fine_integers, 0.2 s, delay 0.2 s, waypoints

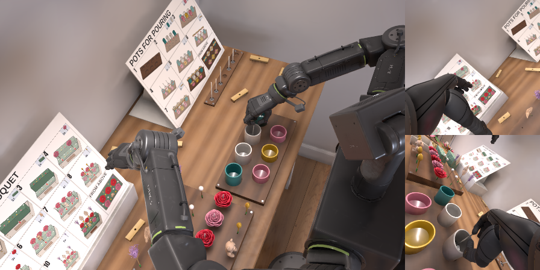R 382 -289 889, 12 9 -99, 76 63 15, 4, tips 14 26 90, 16 48 86, 5 36 63, -8 34 55, -18 33 50. L 540 119 1132, 0 0 -100, -99 17 0, 81, tips 13 10 103, 18 -89 104, 3 -90 105, -11 -90 102, -24 -88 86. Base. Camera 148 532 1993, 27 -53 -81, -91 -41 -4
38172,-28855,88872,13040,27777,2064,360,1426,2600,9039,1616,4820,8565,547,3621,6263,-813,3357,5522,-1825,3305,5004,54006,11950,113243,-20218,24025,22,8060,1267,1035,10330,1774,-8906,10425,334,-8956,10524,-1054,-9010,10210,-2366,-8789,8573,0,0,0

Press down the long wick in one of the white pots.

37954,-28987,88438,13088,27870,1809,901,1432,2538,9043,1315,5920,9667,543,3628,6190,-814,3357,5528,-1721,3304,4962,54107,11837,113232,-20218,24024,47,8060,1267,1035,10330,1774,-8906,10425,334,-8956,10524,-1054,-9010,10210,-2366,-8789,8573,11,8,-2
